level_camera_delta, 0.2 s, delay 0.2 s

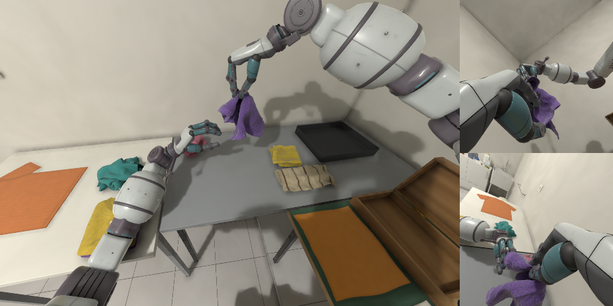R 28 198 536, -17 98 6, -93 -18 33, 0, tips 21 45 154, 30 65 155, 6 63 154. L -58 374 502, 97 15 21, -14 99 -3, 40, tips 21 -28 153, 30 -88 155, 6 -88 155. Base. Head -10 42. Camera 1415, 0 67 74, 100 0 0

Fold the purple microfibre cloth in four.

R500500500t505541482i498474487m501489494 L500500500t500500500m500500500 B500500500 E500500
